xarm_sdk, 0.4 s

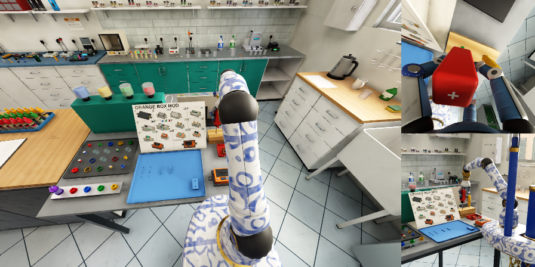R 606 -33 200, 7 -1 -100, -12 -99 1, 28, tips 0 -47 145, 12 2 147, 4 5 143. Base. Camera 20 144 717, 68 -6 -73, -9 -100 0
arm.set_servo_cartesian([606.4, -33.2, 200.0, 179.7, -4.0, -6.8])
arm.set_gripper_position(166)
arm.move_thumb(0.0, -47.0, 145.5)
arm.move_index(11.7, 2.4, 147.2)
arm.move_middle(4.2, 5.3, 143.3)
base.move(0.0, 0.0, 0.0)

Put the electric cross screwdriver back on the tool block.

arm.set_servo_cartesian([605.9, -33.0, 164.2, 179.8, -4.1, -6.8])
arm.set_gripper_position(245)
arm.move_thumb(0.0, -3.9, 129.2)
arm.move_index(-35.8, -20.7, 94.9)
arm.move_middle(35.5, -20.5, 97.1)
base.move(-0.1, 0.1, 0.0)
